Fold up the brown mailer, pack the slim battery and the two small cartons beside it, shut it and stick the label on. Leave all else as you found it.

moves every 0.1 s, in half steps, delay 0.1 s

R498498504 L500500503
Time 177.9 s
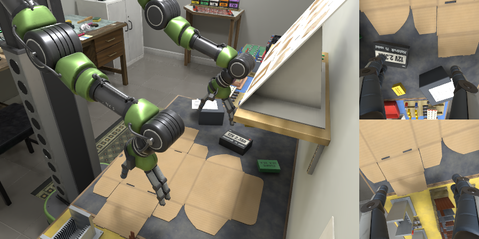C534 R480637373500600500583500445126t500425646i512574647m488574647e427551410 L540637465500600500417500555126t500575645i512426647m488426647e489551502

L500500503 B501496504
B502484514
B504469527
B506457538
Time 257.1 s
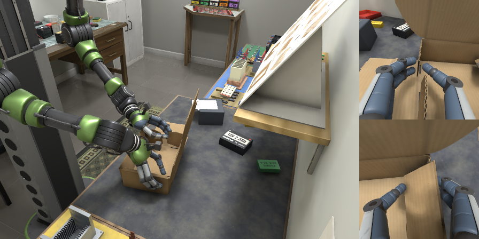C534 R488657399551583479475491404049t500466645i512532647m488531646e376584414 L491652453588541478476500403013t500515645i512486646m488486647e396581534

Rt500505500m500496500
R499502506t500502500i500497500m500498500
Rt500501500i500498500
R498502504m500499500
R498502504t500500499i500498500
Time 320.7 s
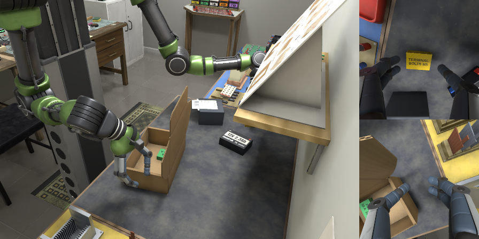C534 R476635380531591474435500424036t500473645i512526647m488526646e386608440 L586656496500600500489500401076t500547646i512454647m488454647e502602517

L500548503
L500536503
hold
hold
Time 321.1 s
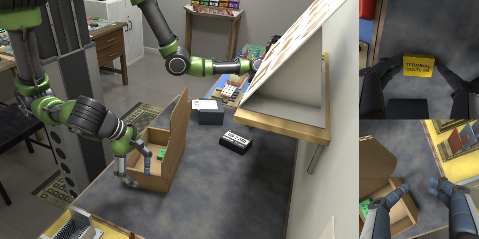C534 R476635380531591474435500424036t500473645i512526647m488526646e386608440 L585663496500600500489500401076t500547646i512454647m488454647e502602517

L500504503t500496500i500504500m500504500
Lt500495500m500505500
Lt500495500i500504500
Lt500495500i500505500m500505500
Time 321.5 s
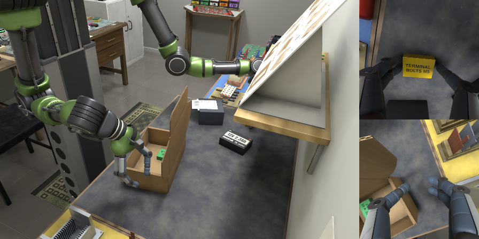C534 R476635380531591474435500424036t500473645i512526647m488526646e386608440 L585663496500600500489500401070t500544646i512457647m488457647e502602517

Lt500495500i500505500m500505500
Lt500495500i500505500m500505500
Lt500495500i500505500m500505500
Lt500495500i500505500m500501500
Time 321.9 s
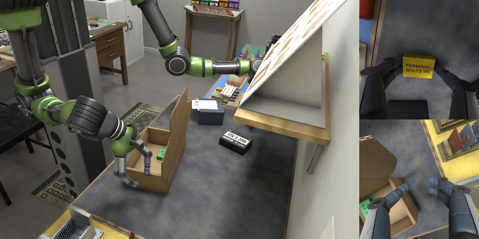C534 R476635380531591474435500424036t500473645i512526647m488526646e386608440 L585663496500600500489500401060t500538646i512462647m488462647e501602517

Lt500499500i500505500m500499500
Lt500498500i500502500m500502500
Lt500494499i500504499m500505499
Lt500493499i500505499m500506499
Lt500492499m500506499
Li500506499
hold
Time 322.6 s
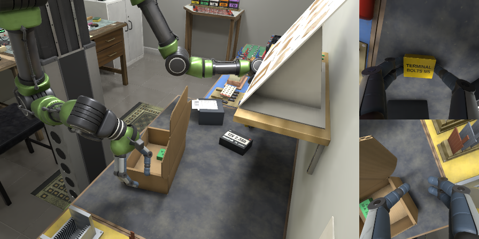C534 R476635380531591474435500424036t500473645i512526647m488526646e386608440 L585663496500600500489500401055t500536645i512464647m488464647e501602517

hold
L500488503
L497472502
L485454496
L466442490
L440434481
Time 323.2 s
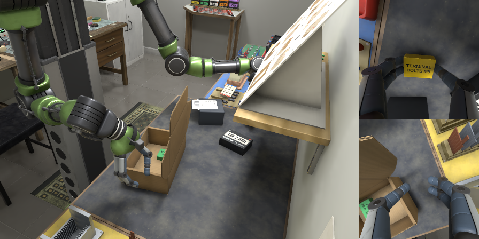C534 R476635380531591474435500424036t500473645i512526647m488526646e386608440 L585660496500600500490500401055t500536645i512464647m488464647e501603517

L414430475499500498500
L394432474500502497500
L381436476
L374444481502504499500
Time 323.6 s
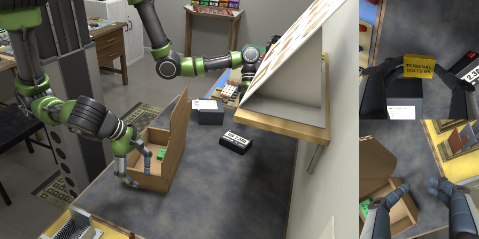C534 R476635380531591474435500424036t500473645i512526647m488526646e386608440 L574649492502600500489500401055t500536645i512464647m488464647e490607516

L370450486
L368458493503504500500
L366464494503504500500
L364468495503506500500
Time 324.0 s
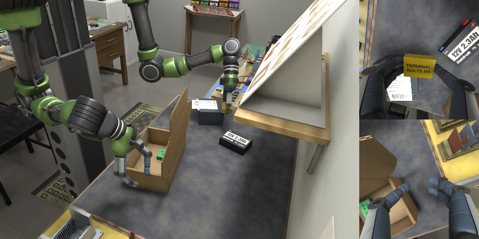C534 R476635380531591474435500424036t500473645i512526647m488526646e386608440 L553640489503600501488502401055t500536645i512464647m488464647e473611517

L363472494503506500500
L364478488501506502500
L364482481501506502500
L366486470501508502500
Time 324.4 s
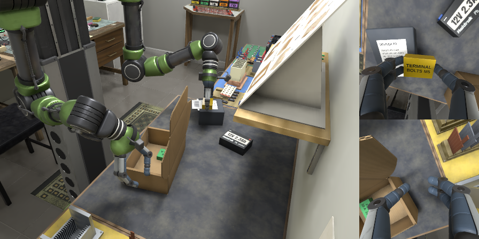C534 R476635380531591474435500424036t500473645i512526647m488526646e386608440 L531635487503600503485504401055t500536645i512464647m488464647e454611519

L369490460503508500500
L376496445504506502500
L382500434502506503500
L392504420501506502500
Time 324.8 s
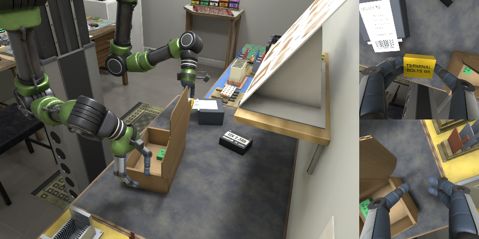C534 R476635380531591474435500424036t500473645i512526647m488526646e386608440 L510633481503600505481505402055t500536645i512464647m488464647e437608527

L401510411501506502500
L410516400500506503500
L415522393500506503500
L423528388
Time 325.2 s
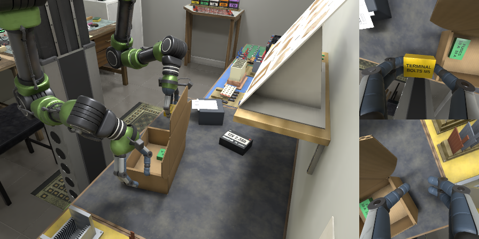C534 R476635380531591474435500424036t500473645i512526647m488526646e386608440 L494634467503600507478507403055t500536645i512464647m488464647e438606539

L429536386498504501500
L438550387
L445562394498502501500
L460570418
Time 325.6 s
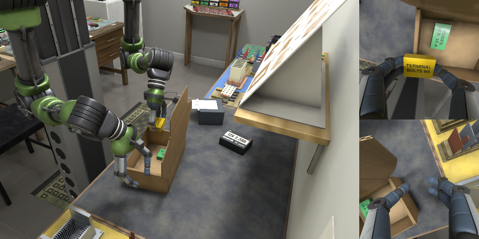C534 R476635380531591474435500424036t500473645i512526647m488526646e386608440 L482639449502600507475508403055t500536645i512464647m488464647e451608539

L474572445
L488572472
L496568488
L500564497
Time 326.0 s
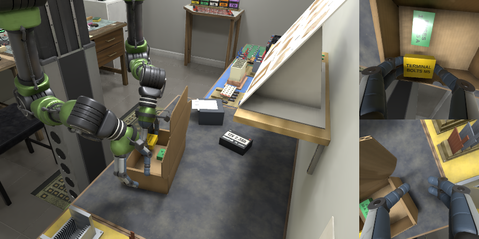C534 R476635380531591474435500424036t500473645i512526647m488526646e386608440 L477650438502600507475508404055t500536645i512464647m488464647e456610535

L500560500
L500550503
L500538503
L500524503
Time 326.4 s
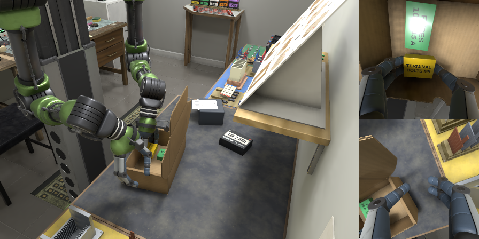C534 R476635380531591474435500424036t500473645i512526647m488526646e386608440 L477659437502600507475507404055t500536645i512464647m488464647e456610535

hold
hold
hold
hold
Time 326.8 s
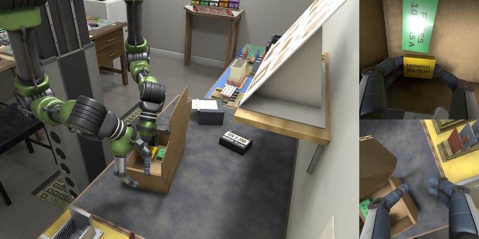C534 R476635380531591474435500424036t500473645i512526647m488526646e386608440 L477662437502600507475507403055t500536645i512464647m488464647e455610536

hold
hold
L501502504
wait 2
Lt500496500i500503500m500503500
Lt500499500i500500501m500500501
Lt500502500i500498500m500498500
Lt500503500i500497500m500497500
Lt500504500i500496499m500496499
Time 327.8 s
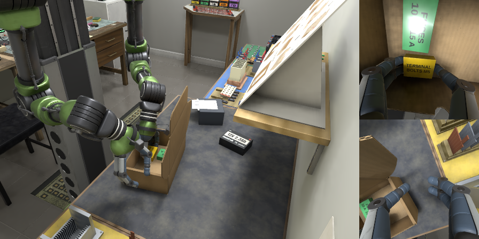C534 R476635380531591474435500424036t500473645i512526647m488526646e386608440 L477662437502600506475507403058t500537646i512462647m488462647e455609536

L501498502
L501482502t500503500
L501462502
L500448503
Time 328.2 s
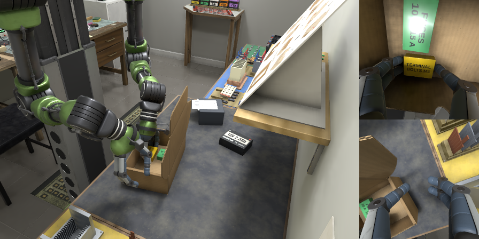C534 R476635380531591474435500424036t500473645i512526647m488526646e386608440 L477661437502600507475507403065t500541646i512459646m488459646e455610536

L500440503t500505500i500496500m500497500
L501430502t500513500i500488500m500488500
L502418499t500513500i500488500m500488500
L507396493i500491500
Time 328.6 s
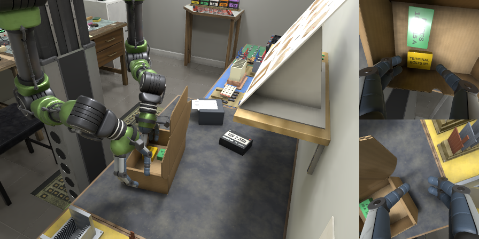C534 R476635380531591474435500424036t500473645i512526647m488526646e386608440 L477652437502600506475507403074t500546646i512455647m488455646e456610535

L511378488497500500500m500496500
L516366481494500499500
L518362477492500496500
L525362473489502495500
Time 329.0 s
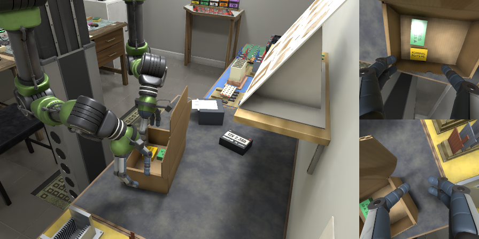C534 R476635380531591474435500424036t500473645i512526647m488526646e386608440 L479634435502600505475505403092t500555646i512446647m488447646e458611528

L530364469488502494500
L536366467485504493500
L542368466484504492500
L550370467484506492500
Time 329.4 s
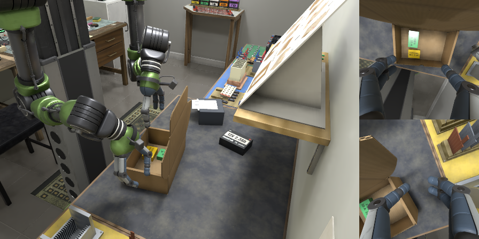C534 R476635380531591474435500424036t500473645i512526647m488526646e386608440 L483612430505600498474500403092t500555646i512446647m488446647e463611513

L560376470481508491500
L577388477478510489500
L595410489475512486500
L610450510476516483500
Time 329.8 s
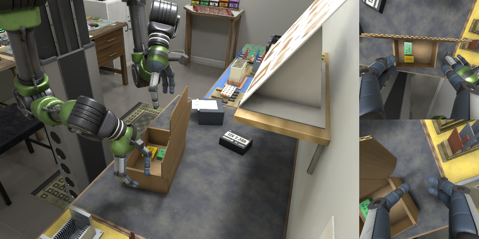C534 R476635380531591474435500424036t500473645i512526647m488526646e386608440 L494589423511598486469490405092t500555646i512446647m488446647e474607493

L619494534478518483500
L617536552482518485500
L608566563488516489500
L599584567491516491500
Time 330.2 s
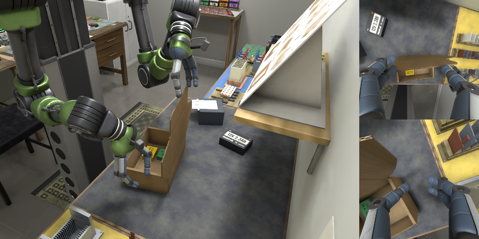C534 R476635380531591474435500424036t500473645i512526647m488526646e386608440 L510587426516595475460483410092t500555646i512446647m488446647e478608497

L591594570494516492500
L587600571498516494500
L584602571499514496500
L581604570502514496500
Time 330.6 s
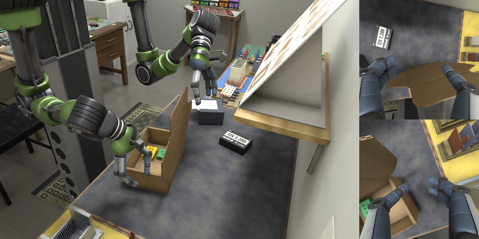C534 R476635380531591474435500424036t500473645i512526647m488526646e386608440 L526601436518594469451481415092t500555646i512446647m488446647e474610509

L578606570503514498500
L578606570506516498500
L580606568507516500500
L582604564511518502500
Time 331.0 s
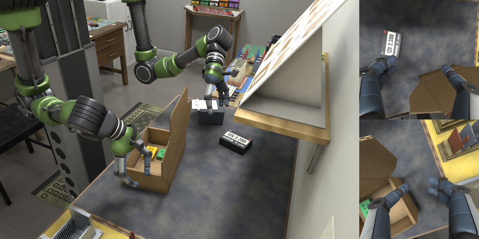C534 R476635380531591474435500424036t500473645i512526647m488526646e386608440 L539617447516594469444483419092t500555646i512446647m488446647e472611513

L584606561514516502500
L584608553514514502500
L578610545514512502500
L562602529510508503500
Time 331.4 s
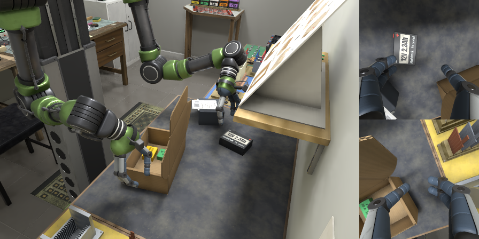C534 R476635380531591474435500424036t500473645i512526647m488526646e386608440 L552634456512596474437487423092t500555646i512446647m488446647e479610512

L542588514
L522558507
L510532503
hold
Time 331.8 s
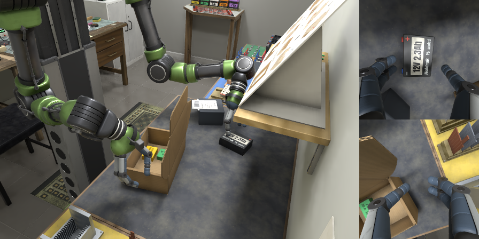C534 R476635380531591474435500424036t500473645i512526647m488526646e386608440 L561649459510597477434489425092t500555646i512446647m488446647e485608511

hold
hold
hold
L500516497
L501532494500498500500
